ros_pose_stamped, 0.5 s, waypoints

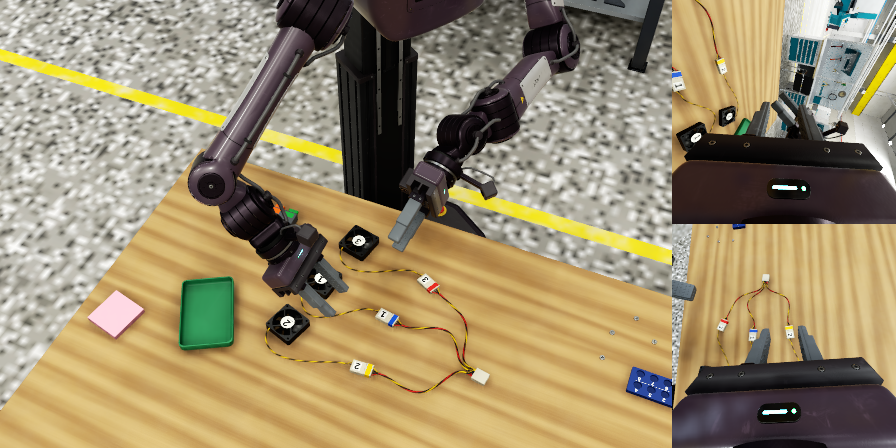R 512 -470 193, 52 39 -76, 57 -82 -2, 40. L 500 -337 246, 38 -85 -37, 22 -31 93, 40. Camera 1191 -795 1308, -56 28 -78, 50 86 -5
right_pose: {position: {x: 0.5119, y: -0.4703, z: 0.1934}, orientation: {x: -0.897, y: -0.279, z: -0.325, w: 0.114}}
right_gripper: {position: 0.0398}
left_pose: {position: {x: 0.5002, y: -0.3375, z: 0.2455}, orientation: {x: 0.802, y: 0.205, z: 0.097, w: 0.552}}
left_gripper: {position: 0.0398}

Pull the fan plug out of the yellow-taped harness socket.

right_pose: {position: {x: 0.5251, y: -0.4630, z: 0.1951}, orientation: {x: -0.882, y: -0.321, z: -0.323, w: 0.117}}
left_pose: {position: {x: 0.5003, y: -0.3371, z: 0.2454}, orientation: {x: 0.802, y: 0.205, z: 0.097, w: 0.553}}
